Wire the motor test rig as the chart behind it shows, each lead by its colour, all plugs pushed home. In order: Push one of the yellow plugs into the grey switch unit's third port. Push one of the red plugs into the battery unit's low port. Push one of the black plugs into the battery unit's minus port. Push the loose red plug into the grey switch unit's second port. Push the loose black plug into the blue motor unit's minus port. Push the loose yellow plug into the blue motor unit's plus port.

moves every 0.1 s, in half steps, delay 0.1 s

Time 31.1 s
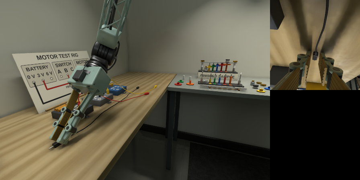C517 R443564346468569436589500455020e521412350

hold
hold
hold
R500492498504498499500
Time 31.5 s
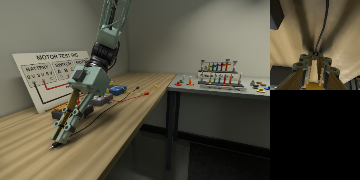C517 R443564346468569436589500455012e521412351

R500478498512496498500
R498462498521494494500
R494450499531492492500
R494444501537488489500
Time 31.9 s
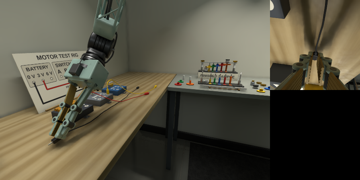C517 R442559345470576442590503458012e521404347

R494444503539488489500
R493446507539488489500
R494448509537486489500
R492450514537486489500
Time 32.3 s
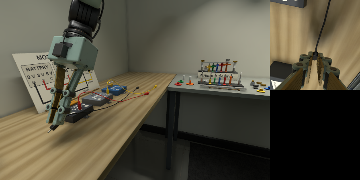C517 R441548346479590462594507466012e520385333

R491454518539486491500
R492460520539486491500
R492462522537486491500
R493466526537486491500
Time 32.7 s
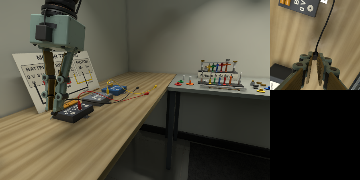C517 R440539350487598484597509478012e519372320

R493468528537486491500
R493474530537484491500
R494478532537484493500
R495486536537484493500
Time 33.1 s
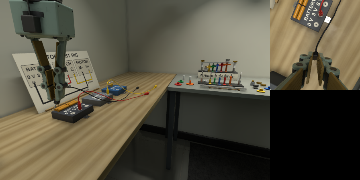C517 R439532356493600507599507492012e518366310

R495490538538484495500
R493496538538482495500
R497500537536482495500
R497504535532484498500
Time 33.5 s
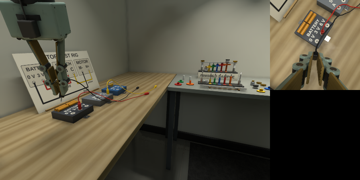C517 R438531364494595530600504506012e515364303

R498512533530484498500
R497516529527484501500
R499522525525486501500
R500524522523488502500
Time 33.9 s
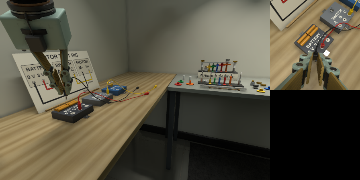C517 R438533370490588546598502518012e513366300

R500528520521488502500
R501530518521488502500
R503534514519486504500
R502540510517486505500
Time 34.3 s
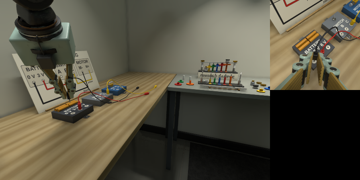C517 R438539374485581557596499527012e509371300

R503544507518488507500
R503542504515490505500
R502530500511492504500
R502516498505496503500
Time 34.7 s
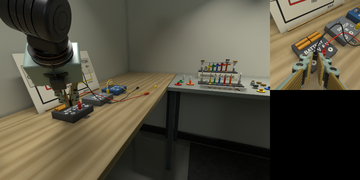C517 R439548375477573564594500535012e504378301

hold
R500502500
hold
hold
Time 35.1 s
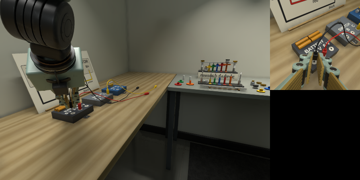C517 R439549375475572565593500536012e503381301

R500510500
R500518502500500498500
R500518502
R500514500
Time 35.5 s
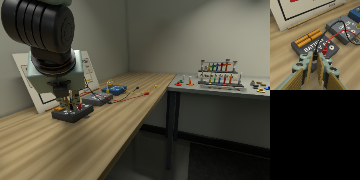C517 R439552376476572565593499536012e503382301

R500514498
R500518500
R500518500
R500520500
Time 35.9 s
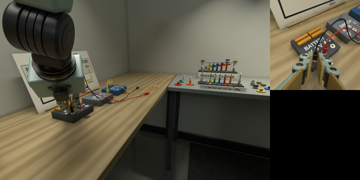C517 R439554375475572565593500536012e501384302

R500524500
R500526500
R500522500
R500522500
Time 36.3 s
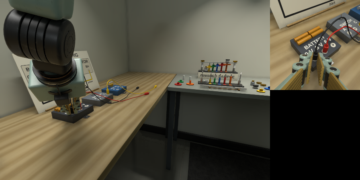C517 R439556375475571566593500536012e500387302

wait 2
R500516500
R500510500
R500506500
R500504500
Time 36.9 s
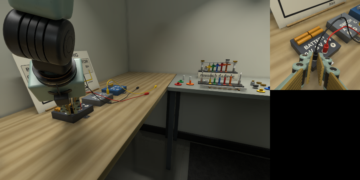C517 R439556375475571566594500535012e500387302

hold
hold
hold
R500504500498500500510
hold
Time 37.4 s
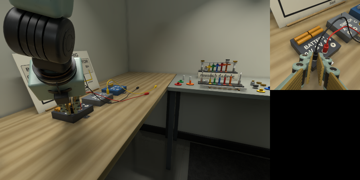C517 R439556375475572565593500536012e501386302

hold
hold
R503490493
R508476480
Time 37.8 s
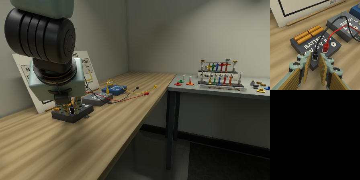C517 R439556375475572565593500536022e501386302

R510466476499496496500
R507472482500492488500
R505478495500490480500
R506474501501488473500
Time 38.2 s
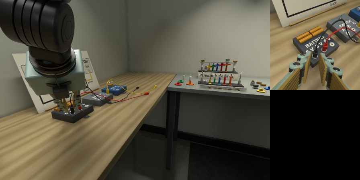C517 R440551371476573564592497539022e503380299

R511470504501486471500
R514472508501484471500
R517474513501484471500
R519476517500486469500
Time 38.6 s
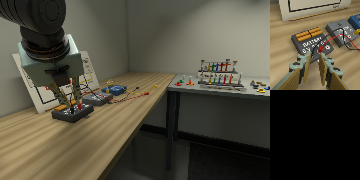C517 R442545372483576563585479548022e505375298

R522478520498486470500
R525478524499486472500
R528478529498484470500
R533480534498484468500
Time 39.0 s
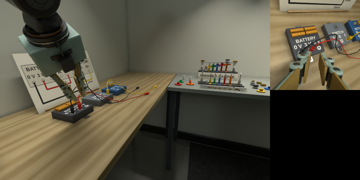C517 R447540376493579561573463557022e508372300

R536482540496484468500
R541484545496484466500
R545484553495484464500
R550488558493484465500
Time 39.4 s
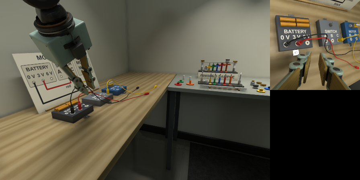C517 R454536385504581558555449567022e512371304

R553492563493482465500
R555494567493482465500
R556496569493482465500
R559498572494484467500
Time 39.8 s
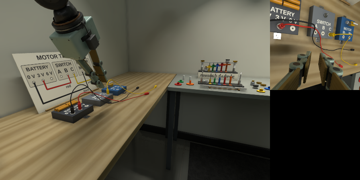C517 R466534398518582555531443576022e515373313

R561502574492482467500
R563506576489482465500
R561508576490482467500
R559512576490482467500
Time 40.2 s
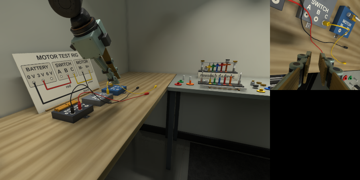C517 R479534413531580551507445583022e518379324

R561516576490480467500
R559518574488480470500
R559522572488480470500
R556526571488478470500
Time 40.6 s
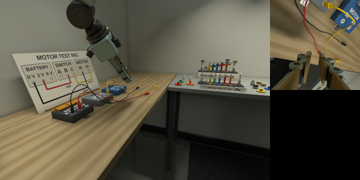C517 R492537429542577548483455588022e520388336

R551532566486476470500
R548532560487476472500
R543536553485476474500
R540540547485476474500
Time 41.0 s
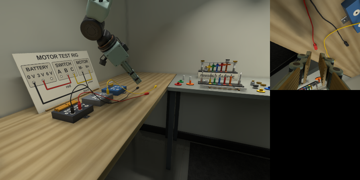C517 R503543443551573546461472588022e523400346

R532544541483474477500
R524548532484472479500
R518542521486476482500
R510528508492484489500
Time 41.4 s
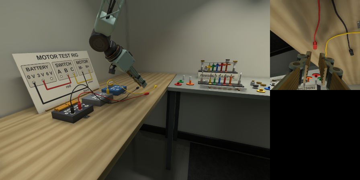C517 R510552452555570545442493581022e524411353

R503514504497490494500
R500504502500496498500
hold
hold
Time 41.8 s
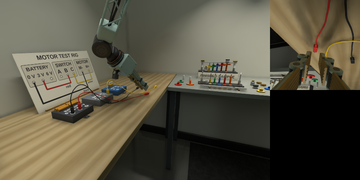C517 R512556454555569546436500577022e524415355

hold
R507518503
R514536508
R514540510
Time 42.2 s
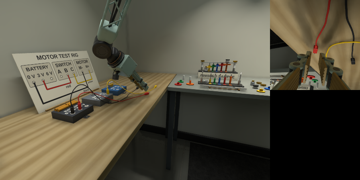C517 R513558454555569546436500577022e524415355

R510528508
R505514505
R502508502
R502504500
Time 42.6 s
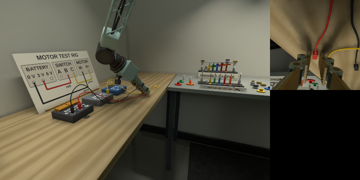C517 R514564455556569546436500577022e524420357

hold
hold
hold
R500498500500500500478
hold
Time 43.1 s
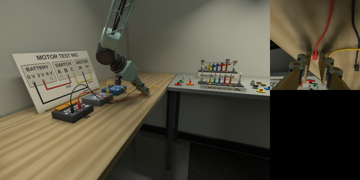C517 R515564455555569546436500577022e524420357

hold
hold
R500498500498502502500
R498480500498504509500
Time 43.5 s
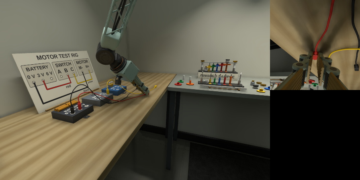C517 R515564455555569546436500577012e524420357

R498460502495506517500
R491438498491510526500
R483430495486514533500
R471428489485516538500
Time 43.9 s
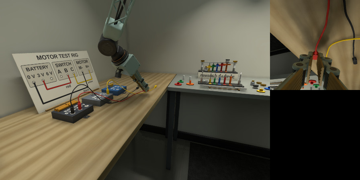C517 R514557455549576543439495579012e529410357

R465432486485514538500
R456440482485514538500
R449446477485514538500
R444454474487514537500
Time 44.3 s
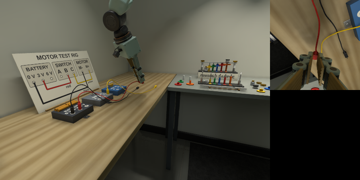C517 R507542452532589531450488586012e538392356

R439460471487514539500
R437468469485514539500
R435474468485514539500
R433482468485514539500
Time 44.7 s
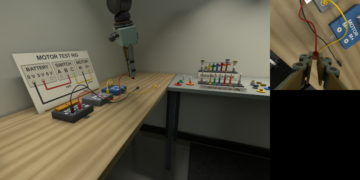C517 R494534446511597522463484592012e544381354

R432486466485514539500
R435496468485514539500
R437502467487512541500
R441508470487512541500
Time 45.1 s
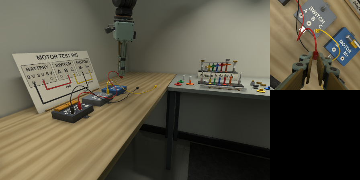C517 R480531439488598513478484596012e548376354

R446514472487512539500
R455520476486512535500
R464524480490510532500
R473526485491510530500
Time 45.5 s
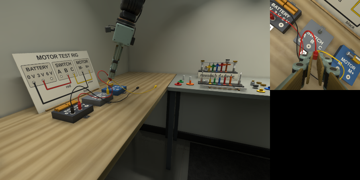C517 R469534433465593508490488599012e551376356

R477528486491510530500
R482532489491510528500
R486536490491508528500
R493542493491510528500
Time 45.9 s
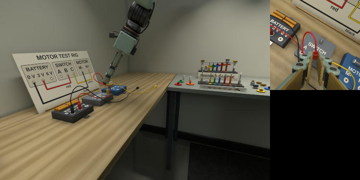C517 R464539430448585507500492600012e553380360

R495544497491510528500
R500536498492508524500
R502526502495504517500
R504512501498502509500
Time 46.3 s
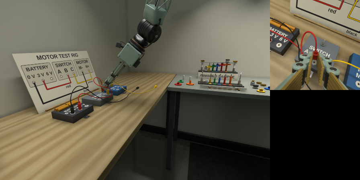C517 R463548429434575506508499600012e555388366

hold
hold
hold
hold
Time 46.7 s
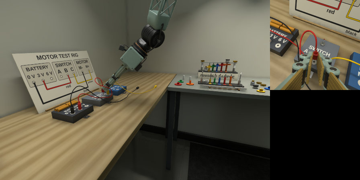C517 R463549429431572506509500600012e556390368

hold
R500510500
R500518500
R498520500500500500500
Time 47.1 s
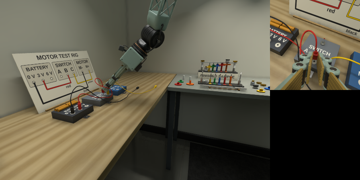C517 R463550429431572506508500600012e556391369

R500516500
R500516498
R500518498
R498520500
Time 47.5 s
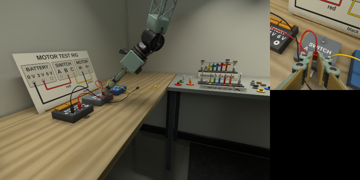C517 R463554429431572506508500600012e555394370

R498522500
R498524500
R498530498
R500530498
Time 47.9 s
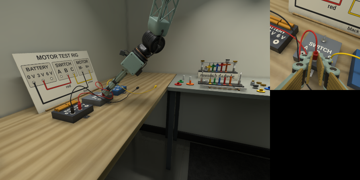C517 R463555430430571506508500600012e555395371

R498528498
hold
hold
R500516498
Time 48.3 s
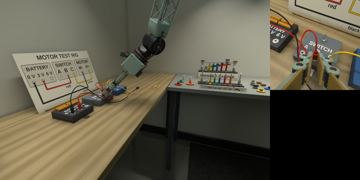C517 R463556430429571506508500600012e555397371

R498508498
R498506498
R500504498
R500504500
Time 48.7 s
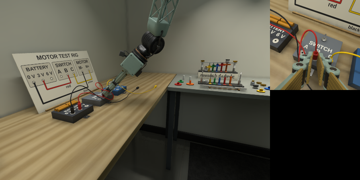C517 R463556430431572506508500600012e555396371

hold
hold
hold
R500508498
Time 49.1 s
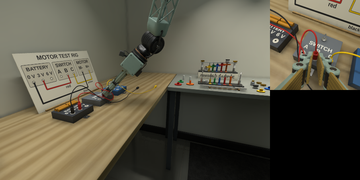C517 R463556429430572506509500600012e555396370

R498512500
R500518500
R500524500
R500526498
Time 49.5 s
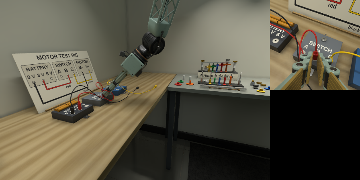C517 R463556430430571506508500600012e555396371

R498528498
hold
R498526498
R498518498
R498510498
R498508498
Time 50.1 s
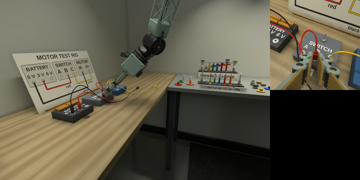C517 R463556430429571506508500600012e555397371

R498506498
hold
hold
R500506500500500498510
hold
